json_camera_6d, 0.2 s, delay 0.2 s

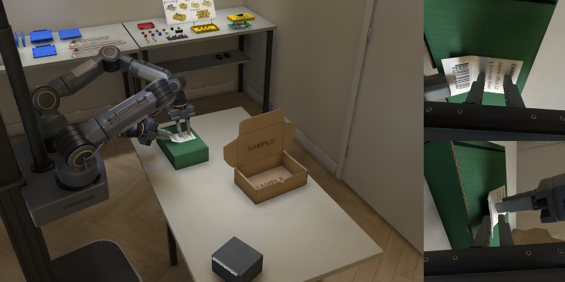R -191 -24 1837, 82 17 55, 40 -85 -34, 12. L -121 -34 1873, 13 94 33, 90 -25 35, 29. Base. Camera 1085, -2 -84 -55
{"right": {"position": [-0.191, -0.024, 1.837], "rotation": [-0.409, -0.494, 0.767, 0.400, -0.853, -0.336], "gripper": 0.012}, "left": {"position": [-0.121, -0.034, 1.873], "rotation": [-0.414, -0.252, 0.875, 0.901, -0.249, 0.355], "gripper": 0.029}, "base": [0.000, 0.000, 0.000]}

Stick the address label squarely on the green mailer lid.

{"right": {"position": [-0.228, -0.023, 1.803], "rotation": [-0.410, -0.494, 0.767, 0.399, -0.853, -0.336], "gripper": 0.012}, "left": {"position": [-0.122, -0.032, 1.875], "rotation": [-0.414, -0.254, 0.874, 0.901, -0.248, 0.355], "gripper": 0.029}, "base": [0.000, 0.000, 0.000]}
